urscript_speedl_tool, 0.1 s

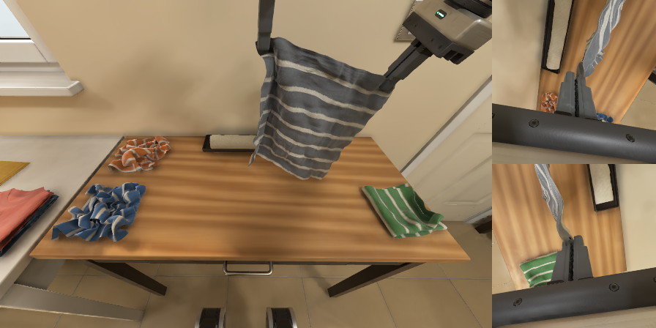R 286 136 364, -26 94 22, 0 -22 97, 2. L 31 65 366, 1 96 29, 0 29 -96, 2. Base. Head 0 46. Camera 1260, 0 72 70, 100 0 0

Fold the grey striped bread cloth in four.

speedl(in_tool([-0.068, 0.037, -0.089, -0.16, -0.57, -0.01]), a=5) # right
rq_move(244) # right
speedl(in_tool([0.042, -0.001, 0.063, 0.00, 0.00, 0.00]), a=5) # left
rq_move(255) # left
set_base([0.000, 0.000, 0.00])
set_head([0.00, 0.00])
